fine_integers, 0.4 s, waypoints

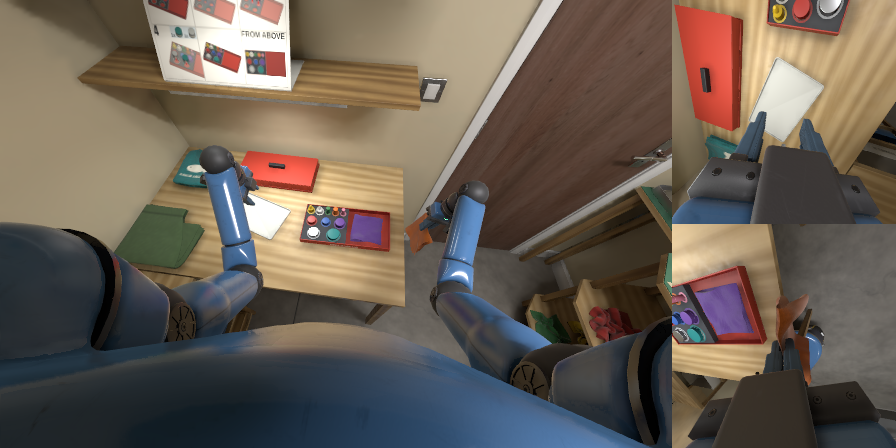R 555 -262 134, 0 31 -95, 0 -95 -31, 6. L 537 367 240, 26 0 -97, -97 0 -26, 49. Base. Camera 99 9 866, 50 7 -86, 14 -99 0
55489,-26235,13438,-28257,-27,61,632,53671,36680,24031,-20819,20800,-2720,4935,0,0,0

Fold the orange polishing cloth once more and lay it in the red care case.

55377,-26239,13526,-28265,-32,45,0,53541,36679,24119,-20811,20794,-2730,4935,3358,0,10
